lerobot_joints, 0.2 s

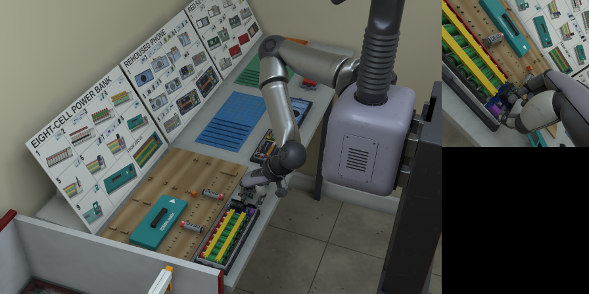R joints 94 21 49 141 28 86 -49, 306 -1 52, 0 0 -100, 100 6 0, 9, tips 12 23 104, 13 54 105, 6 36 63, -8 34 55. Torso joints 826. Base. Camera -64 1010 1065, 33 -72 -61, -92 -40 -1
{"j1.pos": 93.8, "j2.pos": 21.4, "j3.pos": 48.7, "j4.pos": 140.9, "j5.pos": 28.4, "j6.pos": 85.6, "j7.pos": -49.0, "grip.pos": 12, "thumb_x.pos": 12.4, "thumb_y.pos": 23.4, "thumb_z.pos": 104.2, "index_x.pos": 13.0, "index_y.pos": 54.4, "index_z.pos": 105.1, "middle_x.pos": 5.6, "middle_y.pos": 36.2, "middle_z.pos": 62.5, "ring_x.pos": -8.3, "ring_y.pos": 33.8, "ring_z.pos": 55.2, "t1.pos": 826.4, "forward.pos": 0.0, "left.pos": 0.0, "turn_left.pos": 0.0}

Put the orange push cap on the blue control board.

{"j1.pos": 103.6, "j2.pos": 29.1, "j3.pos": 42.7, "j4.pos": 134.7, "j5.pos": 23.6, "j6.pos": 59.2, "j7.pos": -68.4, "grip.pos": 13, "thumb_x.pos": 12.5, "thumb_y.pos": 22.5, "thumb_z.pos": 104.0, "index_x.pos": 12.9, "index_y.pos": 55.2, "index_z.pos": 105.1, "middle_x.pos": 5.6, "middle_y.pos": 36.2, "middle_z.pos": 62.5, "ring_x.pos": -8.3, "ring_y.pos": 33.6, "ring_z.pos": 55.0, "t1.pos": 827.6, "forward.pos": 0.0, "left.pos": 0.0, "turn_left.pos": 0.0}
